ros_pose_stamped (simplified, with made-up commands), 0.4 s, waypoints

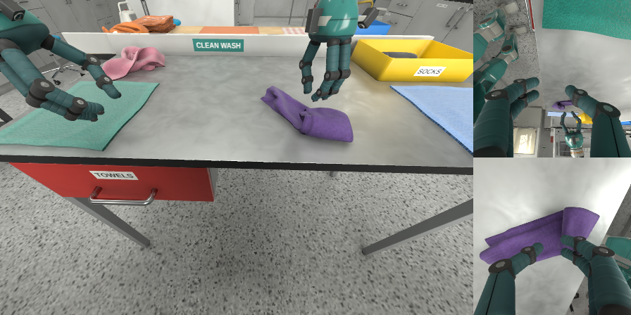R 499 -240 870, -15 -2 -99, -98 -10 15, 27, tips 0 -22 145, 12 21 146, -12 21 146. L 469 162 902, -12 -57 -82, 98 -21 0, 41, tips 0 29 146, 12 -28 147, -12 -28 147. Base. Head -10 48. Camera 186 -14 1037, 66 -12 -74, -17 -98 0
right_pose: {position: {x: 0.4990, y: -0.2402, z: 0.8696}, orientation: {x: 0.741, y: -0.667, z: -0.048, w: 0.056}}
right_gripper: {position: 0.0267}
right_thumb: {thumb_x: 0.0000, thumb_y: -0.0225, thumb_z: 0.1453}
right_index: {index_x: 0.0115, index_y: 0.0212, index_z: 0.1462}
right_middle: {middle_x: -0.0115, middle_y: 0.0213, middle_z: 0.1464}
left_pose: {position: {x: 0.4688, y: 0.1615, z: 0.9019}, orientation: {x: 0.740, y: 0.600, z: -0.237, w: 0.191}}
left_gripper: {position: 0.0406}
left_thumb: {thumb_x: 0.0000, thumb_y: 0.0295, thumb_z: 0.1458}
left_index: {index_x: 0.0115, index_y: -0.0280, index_z: 0.1467}
left_middle: {middle_x: -0.0115, middle_y: -0.0284, middle_z: 0.1469}
base: {forward: 0.0000, left: 0.0000, turn_left: 0.000}
head: {pan: -0.174, tilt: 0.838}

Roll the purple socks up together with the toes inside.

right_pose: {position: {x: 0.4945, y: -0.2421, z: 0.8701}, orientation: {x: 0.733, y: -0.677, z: -0.044, w: 0.051}}
right_gripper: {position: 0.0358}
right_thumb: {thumb_x: 0.0000, thumb_y: -0.0305, thumb_z: 0.1453}
right_index: {index_x: 0.0115, index_y: 0.0292, index_z: 0.1462}
right_middle: {middle_x: -0.0115, middle_y: 0.0293, middle_z: 0.1464}
left_pose: {position: {x: 0.4691, y: 0.1612, z: 0.9019}, orientation: {x: 0.741, y: 0.600, z: -0.235, w: 0.190}}
left_gripper: {position: 0.0416}
left_thumb: {thumb_x: 0.0000, thumb_y: 0.0295, thumb_z: 0.1454}
left_index: {index_x: 0.0115, index_y: -0.0278, index_z: 0.1467}
left_middle: {middle_x: -0.0115, middle_y: -0.0290, middle_z: 0.1463}
base: {forward: 0.0006, left: -0.0006, turn_left: 0.000}
